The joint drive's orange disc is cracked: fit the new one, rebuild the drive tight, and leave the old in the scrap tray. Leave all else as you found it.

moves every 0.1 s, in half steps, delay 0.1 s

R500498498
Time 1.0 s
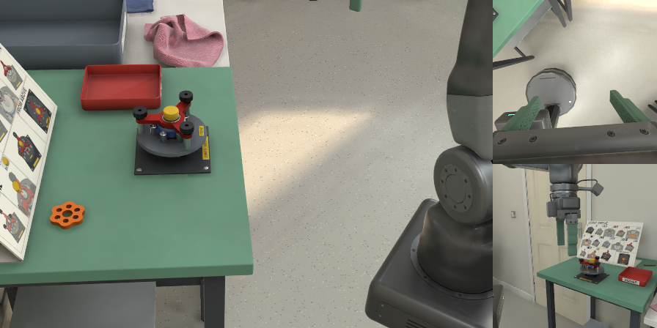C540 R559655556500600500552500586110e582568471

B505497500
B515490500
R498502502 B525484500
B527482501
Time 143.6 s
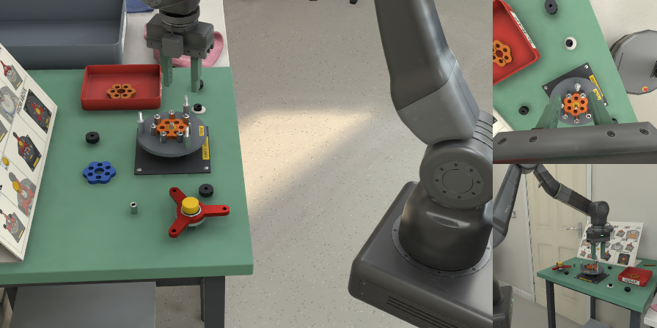C540 R474687531500600500597500476038e538580484

R527532587500462500500
R523558571500462500500
R514580542502464500500
R509588517502466500500
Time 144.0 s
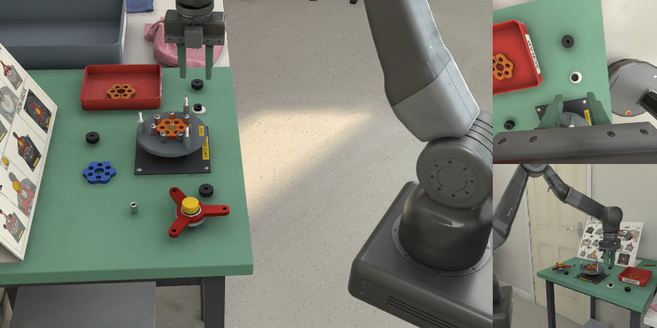C540 R479699547500600499600500504038e533586494

R504574501502472500500
R502550498500482500500
R502524498500490500500
hold
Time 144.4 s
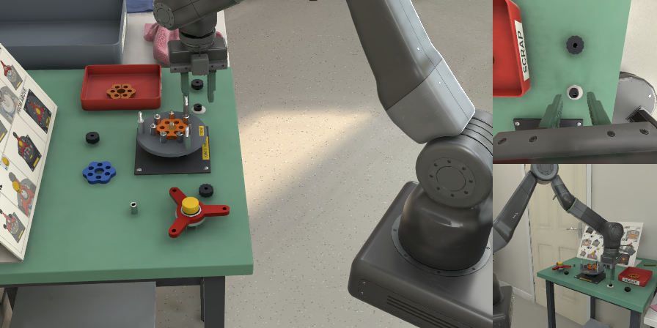C540 R479711547500600500598500520038e527591498

hold
R500498498
hold
hold
R502502500500502500500
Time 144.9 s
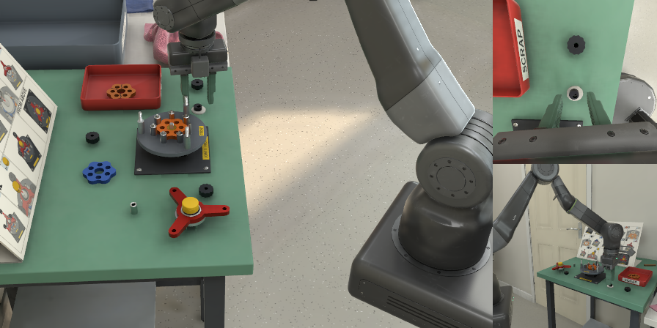C540 R479711547500600500598500520038e527591498

R502508500
R500518498
R500524498
R502518500
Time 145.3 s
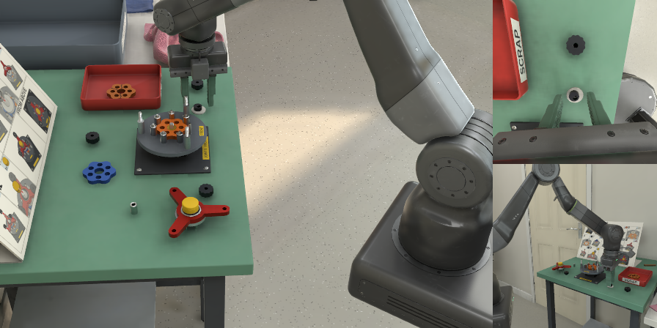C540 R479714547500600500598500519038e526592498

R502506500
R502500498
R502500498500500502485
hold
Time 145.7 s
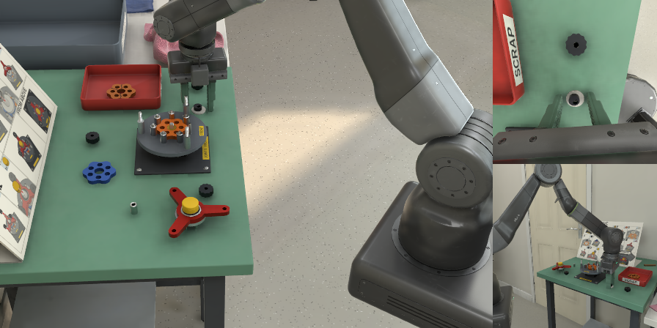C540 R479716547500600500598500519038e525593499

hold
R500498500
hold
hold
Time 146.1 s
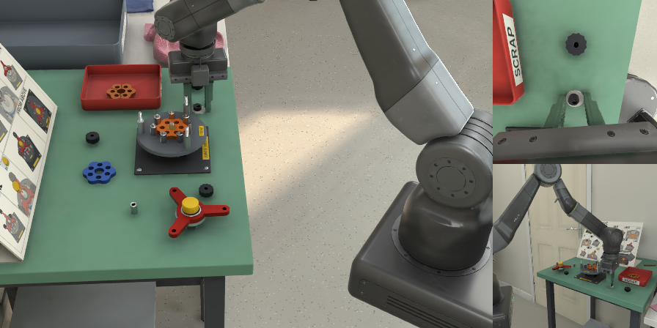C540 R479716547500600500598500519028e525593499

R502498500500500500495
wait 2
R502486498
R502468498500494500500
R502444500500456500500
R502426498500416500500
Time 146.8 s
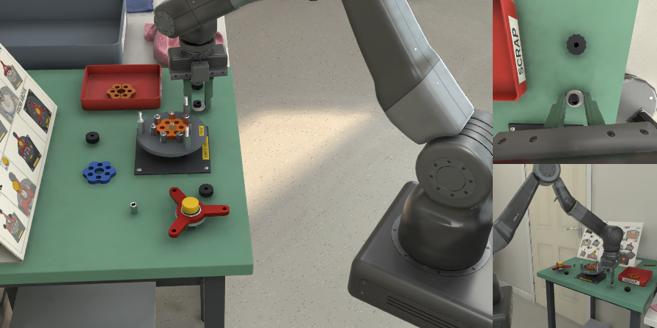C540 R479713547500600500598500521028e527591498

R499416490500398500500
R495416481500394500500
R488426461502392500500
R483442442502392500500
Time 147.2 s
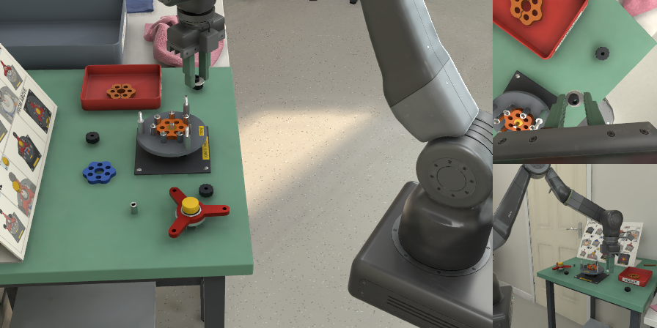C540 R478694544499600500551500586028e536583490

R479464426500392498500
R478482420500392498500
R476494417500392500500
R478502418498394500500
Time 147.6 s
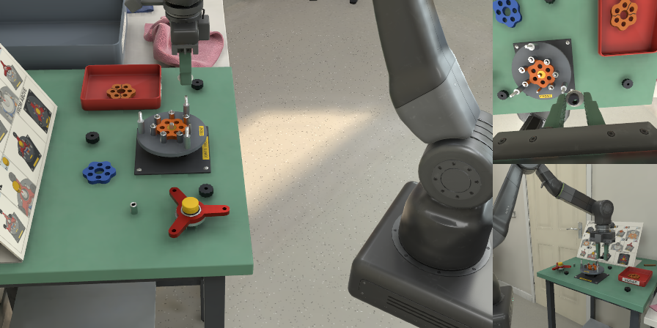C540 R473687528500600501470500595028e537579481

R480516432498400500500
R486532449500412500500
R494544473500446500500
R499544492
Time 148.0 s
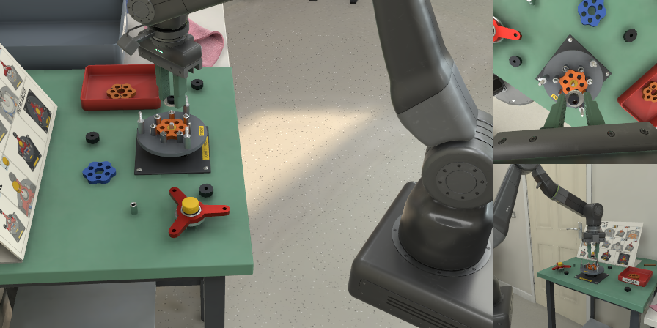C540 R469691515501600500418500557028e535580477

R502528500498498502500
R504508499
hold
hold
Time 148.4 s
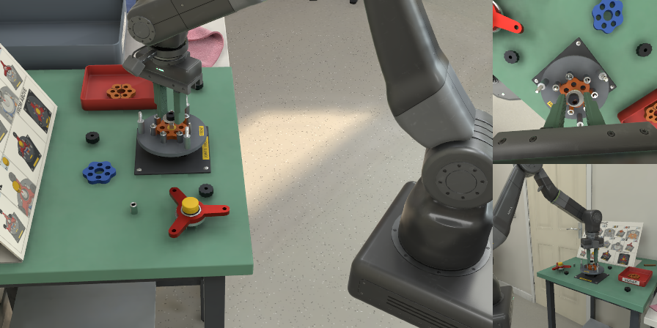C540 R469697514500600500414500551028e532581478

hold
R500500500
R500502502
R502506502
R502508500
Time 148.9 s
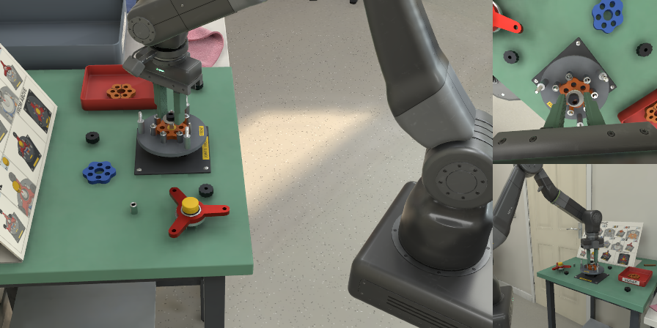C540 R469698514500600500414500551028e532582478

R502510500
R502510500
R502508500
R502508500
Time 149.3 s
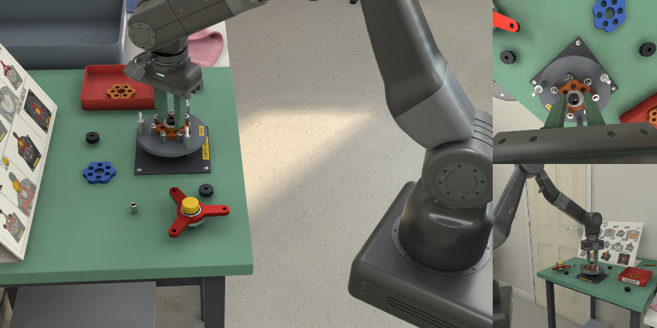C540 R469700514500600500414500551028e531582478

R502510500
R502510500
R502506500
hold
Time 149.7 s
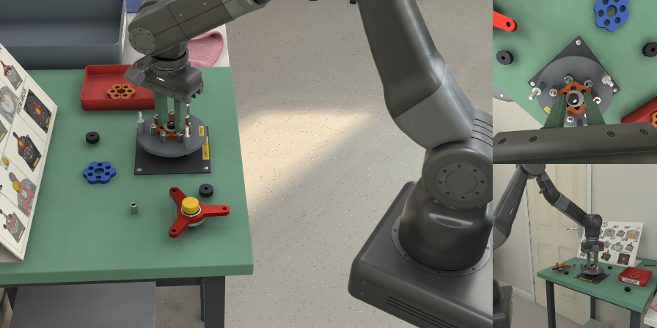C540 R469703514500600500414500551028e530583479

hold
R502500500500500500510
R502498500500500500504
hold
hold
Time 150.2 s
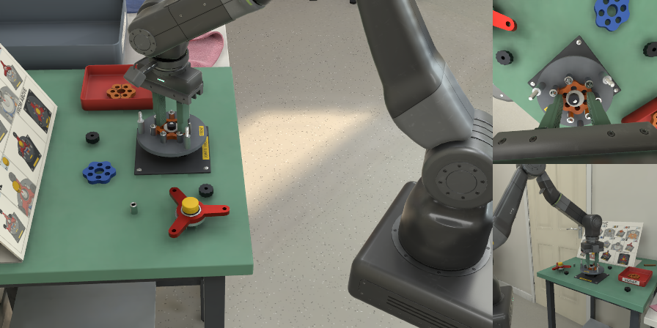C540 R469703514500600500414500551037e529583479

hold
hold
hold
hold
R502480500
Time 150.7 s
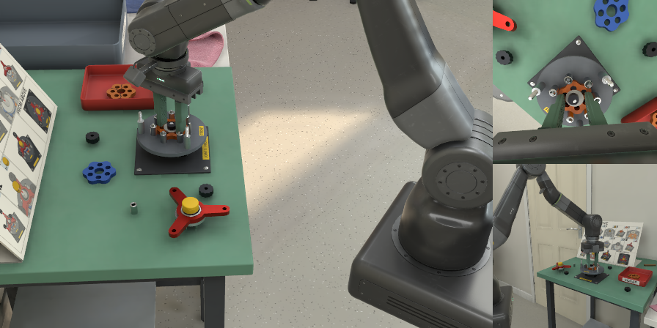C540 R469703514500600500414500551032e529583479

R502460500
R502448500
R497446496500500500533
R479450483500498500500
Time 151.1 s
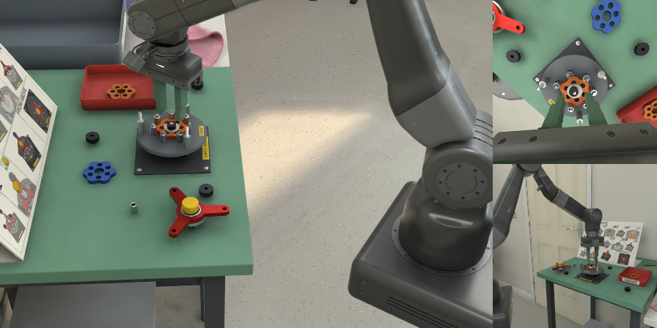C540 R468693514500600500414500551032e534580477

R457460468500494500500
R434478453500492500500
R421494443500494500500
R416504440500494500500
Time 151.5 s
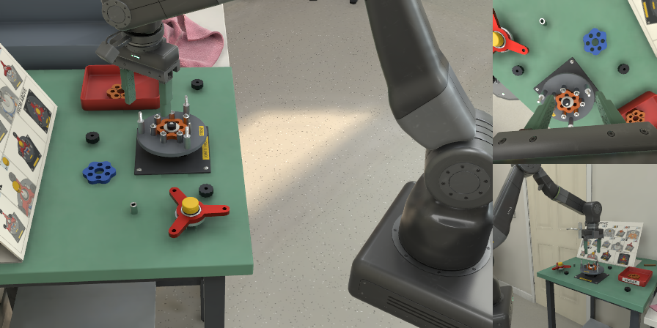C540 R455687504500600500412500547065e529583473

R419514441500492500500
R428536448500492500500
R439558456500494502500
R459578472500494502500
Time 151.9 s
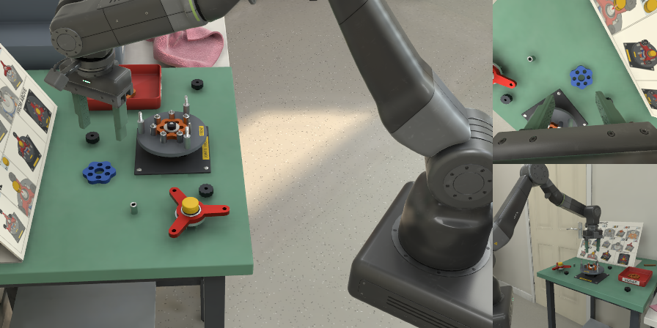C540 R439693494501600500409500542065e519590469

R480586485500494502500
R493572495498494502500
R502550500
R504524501500498500500
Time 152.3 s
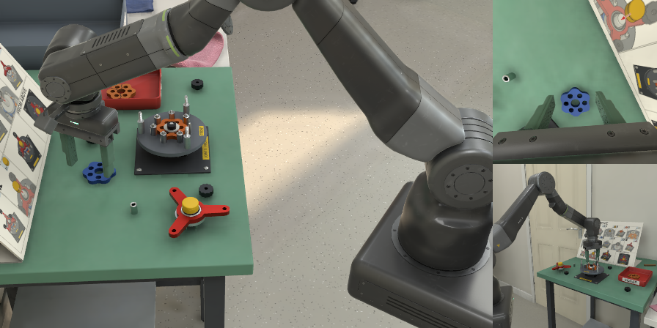C540 R435711491500600500407500538065e508600468

hold
R502498500
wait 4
R502496502
hold
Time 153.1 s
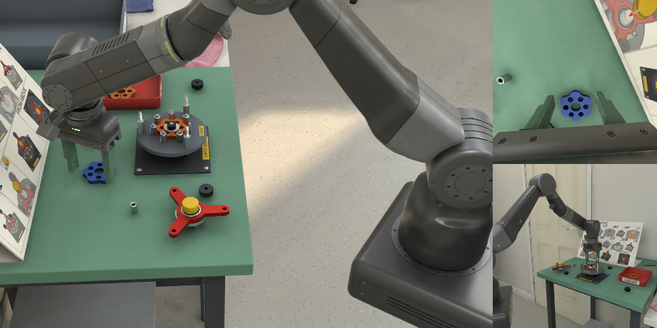C540 R435712490500600500407500538065e507600468

hold
hold
R504502501
R504508501
R504516501
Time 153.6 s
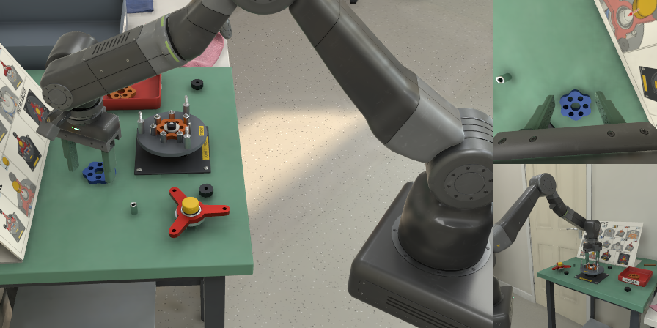C540 R435713491500600500407500538065e507601468

R502522502
R502514500
R502504500
hold
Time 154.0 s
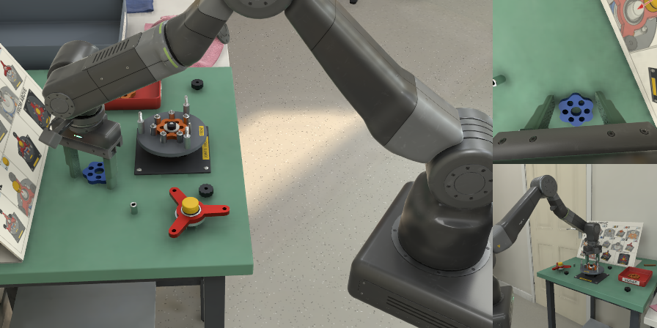C540 R435716491500600500407500538065e506602468

R502498502500500500482
hold
hold
hold
hold
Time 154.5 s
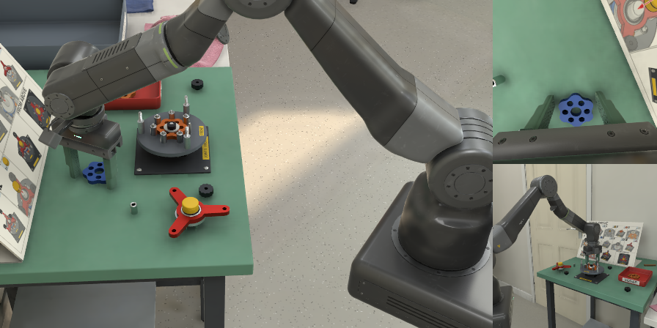C540 R435716491501600500407500538055e506602468

hold
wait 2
R502492500
R502482500
R502456500500494502500
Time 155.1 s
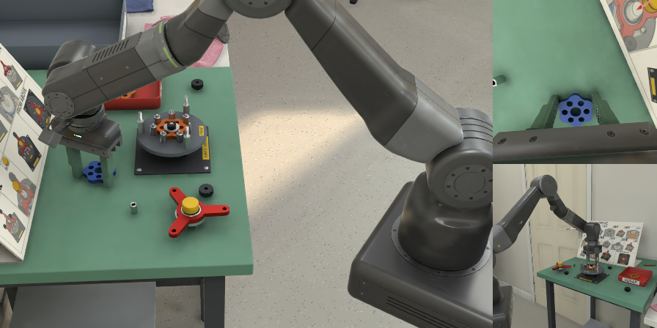C540 R435715491500600500407500538053e506602468

R504432501500484500500
R511414504500478500500
R520408509500478500500
R541414520500476500500
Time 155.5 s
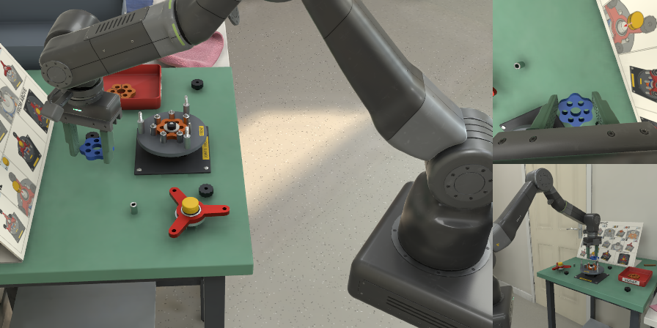C540 R437697492500600500403500524053e515593468

R561432531500476500500
R577456539500476500500
R587478544500476498500
R592492545500476498500
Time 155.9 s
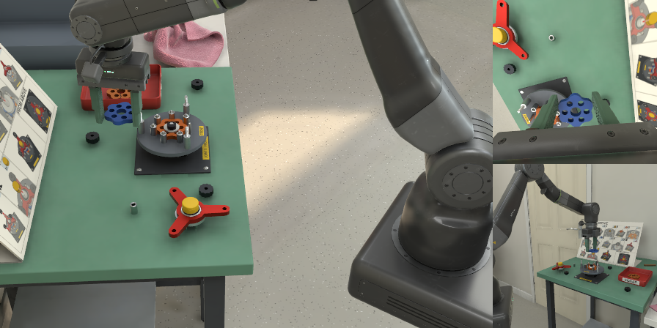C540 R450687499500600500400500507053e525585470

R589500543500476500500
R574516536500480500500
R552530525500484500500
R526534512500490500500
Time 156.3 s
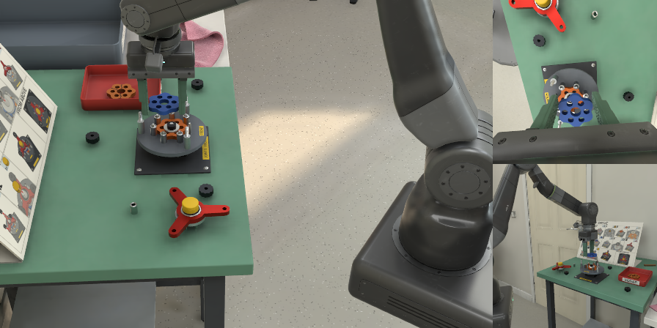C540 R468690507500600500400500491053e536579473

R509532505
R502528500
R502522500502500500500
hold
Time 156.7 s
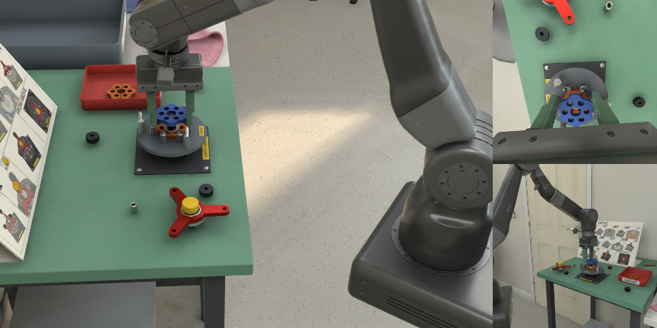C540 R469697508500600500401500488053e534580475

R502502500
hold
hold
R500504500506500501507
R500508500512500502500
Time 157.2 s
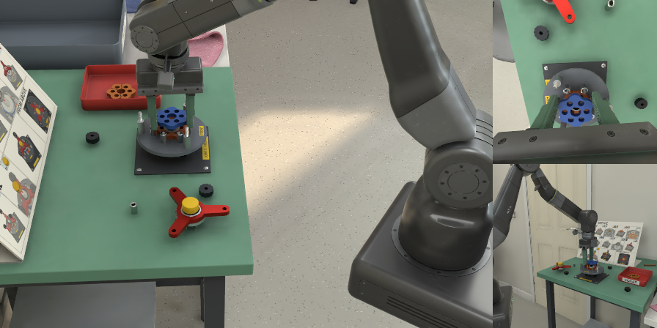C540 R470698508500600500401500488053e533580475

R500510498512500502500
R502510498508500501500
R502508500
R502504502
